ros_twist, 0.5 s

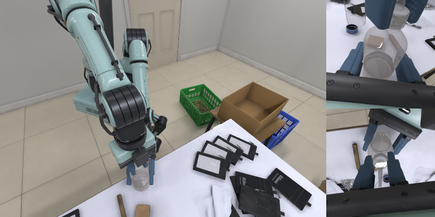R 188 -486 125, 0 0 -100, 66 75 0, 27. L 190 -495 43, 23 -93 -29, -97 -24 0, 57. Camera 302 -672 535, -16 71 -68, 97 23 0

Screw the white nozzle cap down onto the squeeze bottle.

right_twist: {linear: {x: 0.000, y: 0.001, z: 0.000}, angular: {x: 0.00, y: 0.00, z: -0.57}}
right_gripper: {position: 0.000}
left_twist: {linear: {x: 0.000, y: 0.000, z: 0.000}, angular: {x: 0.00, y: 0.00, z: 0.00}}
left_gripper: {position: 0.047}
